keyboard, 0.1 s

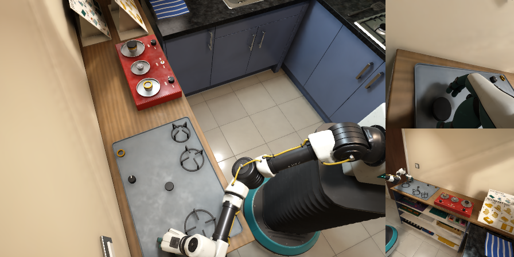R -83 1025 36, 0 100 0, -97 0 25, 58, tips 15 10 124, 23 83 126, 6 83 125, -10 40 66, -21 39 59. Base. Camera 1975, 0 87 49, 100 0 0

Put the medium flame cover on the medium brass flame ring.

> f5
